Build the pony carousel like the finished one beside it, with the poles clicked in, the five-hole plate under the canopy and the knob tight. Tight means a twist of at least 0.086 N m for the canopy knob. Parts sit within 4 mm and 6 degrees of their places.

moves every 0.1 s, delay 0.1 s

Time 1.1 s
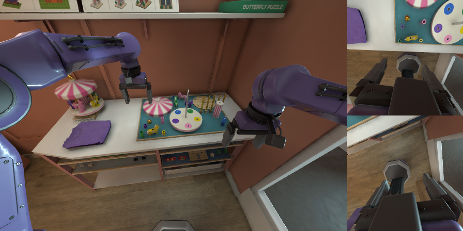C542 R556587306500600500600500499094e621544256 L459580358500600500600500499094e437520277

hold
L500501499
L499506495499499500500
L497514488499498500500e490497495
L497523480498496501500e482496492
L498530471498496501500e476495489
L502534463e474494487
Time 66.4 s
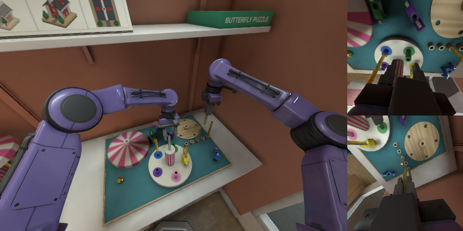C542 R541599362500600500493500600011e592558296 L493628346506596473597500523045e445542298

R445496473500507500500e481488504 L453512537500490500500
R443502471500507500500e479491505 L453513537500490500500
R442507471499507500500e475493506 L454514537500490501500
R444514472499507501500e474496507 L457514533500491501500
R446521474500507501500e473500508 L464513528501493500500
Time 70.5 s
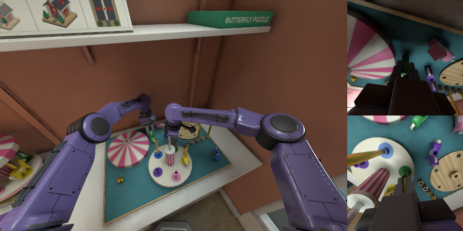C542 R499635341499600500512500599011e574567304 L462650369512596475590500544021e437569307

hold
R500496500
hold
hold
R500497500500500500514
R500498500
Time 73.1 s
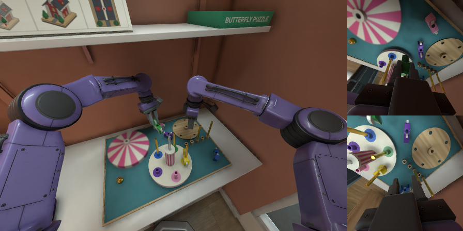C542 R524612354500600500526500597035e585557298 L474614360519596481571500571021e434540296

R537510518500506500500 L528455476499478499500e502467473
R523507512 L528470476499477499500e504472475
R512504506 L527484476500477500500e506476477
L526495477500478500500
L525500479500480500500
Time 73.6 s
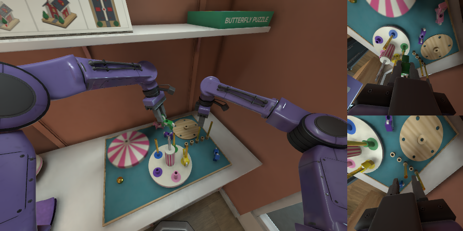C542 R537616360500600500532500595035e591561297 L487599349525596489541500591021e436525284

R500500500 L519503483500485500500
L513505489500490500500
L506505494500495499500
L502505498
L500504500
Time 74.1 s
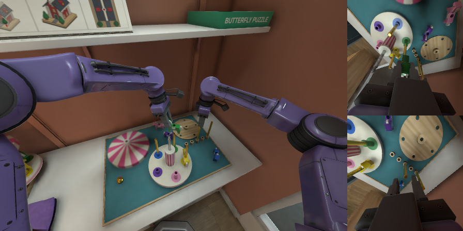C542 R537616360500600500532500595035e591561297 L494600343527596494523500597021e439520278

hold
hold
hold
hold
R500507501500501500500 L499503499
R500515501 L500508498500501501500
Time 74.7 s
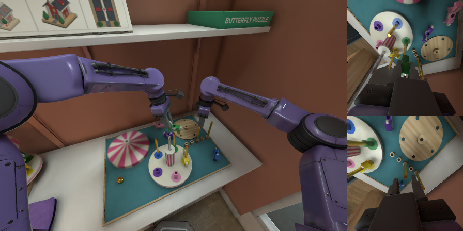C542 R537616360500600500532500595035e591561297 L494601343527596494523500597021e439520278

R501526501 L500513498
R500532500e503516502 L500516499
R501539500501500500500e503520503 L500516500
R500542500e502522503 L500514500
R500538500 L500511500
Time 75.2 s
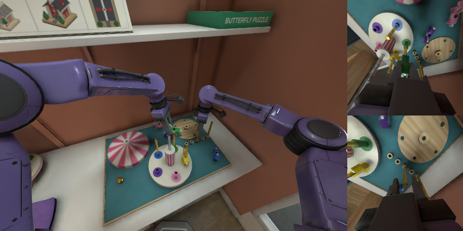C542 R537628361500600500533500595035e592566298 L494607343526596493524500597021e440521279

R500531500 L499512500
R500520500 L499516500
R500513500500500500471 L500521500
L500528500
L500533499
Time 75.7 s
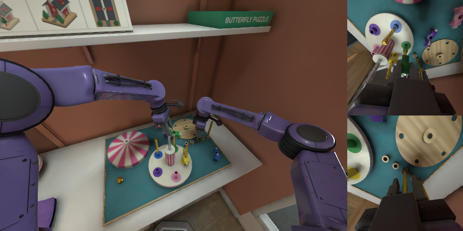C542 R537640361500600500533500595035e592572299 L494613343526596493524500597021e441523282

L500535499
L500532500
L499527500
L499521500
L500515500
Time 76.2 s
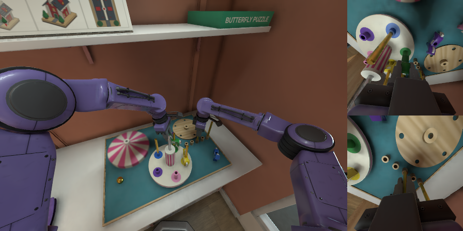C542 R537641361500600500533500595012e592572299 L494628343526596493524500597021e443528287

L500509500
hold
hold
hold
R500498500 L500502499500500500514
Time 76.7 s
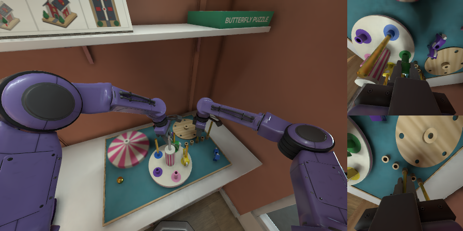C542 R537641361500600500533500595012e592572299 L494632343526596493524500597021e444530289

R500494500
R500484500
R500474499 L500498500
R500465495500501500500e504485496 L500495500
R499462489500502500500e508483493 L500490500
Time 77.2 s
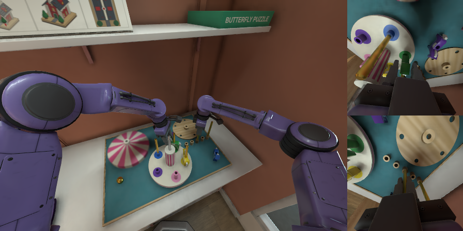C542 R537636361500600500533500594012e592569298 L493633342526596493524500597035e443530288

R498461475500506500500e514478488 L500477500
R496462461500509500500e519474483 L499463500
R492463450500512500500e520473480 L493453501500503501500
R489465445499514500500e516472480 L484453502500508502500
R483472444499515500500e510474483 L466465506501516504500
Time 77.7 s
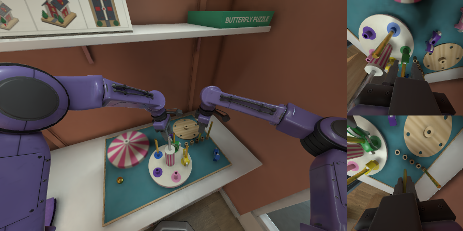C542 R535619348500600502542499591012e599559292 L493621343526596493525500597035e442525284

R478480444498516500500e505476486 L449479511502523505500
R471490446498516500500e497478491 L436495515503529507500
R467496449499517500500e490479496 L430503516504532507500
R461500452499517500500e482479501 L429510516505533507500
R457500454499516500500e474479505 L428512517506533507500
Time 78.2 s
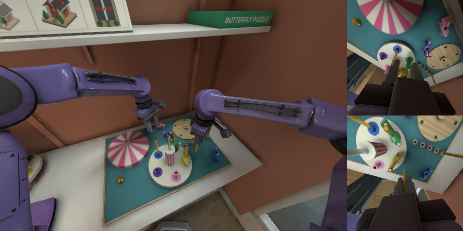C542 R525610323500600501563499577012e601548286 L470612347515598490558500581035e430524283

R453503458499515500500e466479508 L429514517507534506500
R453505464499514500500e462482509 L430515517507533506500e463514500
R461509474499512501500 L436514516507531504500
R472511483500508501500 L445513514506526504500
R486512491500504501500 L462509510505518502500
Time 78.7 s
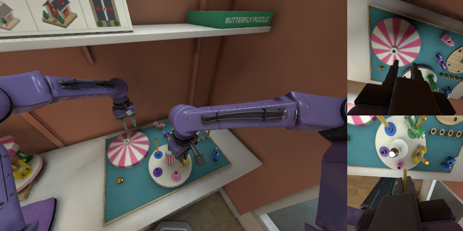C542 R506612306501600500580499560012e586539289 L438618355502600496591500542035e414530283

R495512496 L480505506503510502500
R500508499 L493502503
R500505500 L498501501500502501500
R500502500
hold
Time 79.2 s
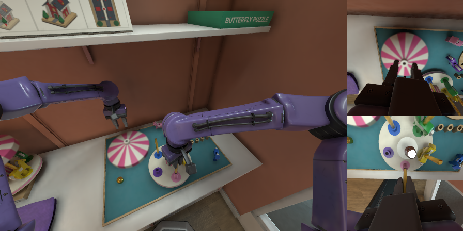C542 R502616303500600500582500558012e582539291 L428620357500600500597501525035e408533283

hold
hold
hold
R500503501
R500507501
R500510500
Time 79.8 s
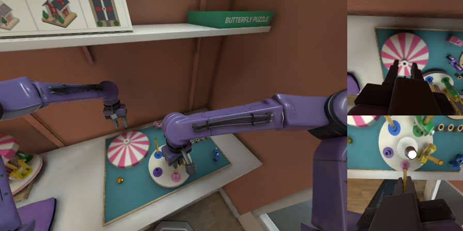C542 R502616303500600500582500558012e582539291 L428620357499600499597501525035e408533283

R500510500
R500511500e501508505
R500514500
R501519499
R501523500
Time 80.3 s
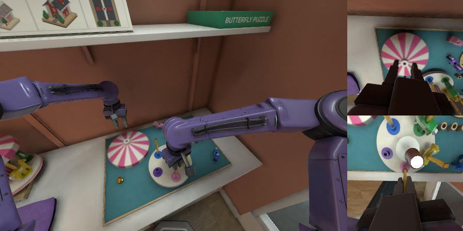C542 R502622304500600500582500558012e582542293 L428620357499600499597501525035e408533283

R501522500
R500519500
R500515499
R500512499e500509505
R500511500e500509505
